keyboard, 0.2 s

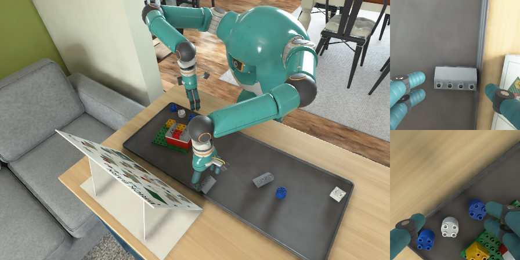R -72 695 830, -1 100 0, 29 0 -96, 73, tips 0 -46 146, 12 45 146, -12 44 146. L -21 716 460, 1 100 0, -62 1 -79, 73, tips 0 45 145, 12 -44 147, -12 -45 147. Base. Camera 775, -6 72 69, 100 8 0

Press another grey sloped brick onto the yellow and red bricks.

L> a2 f12 w1
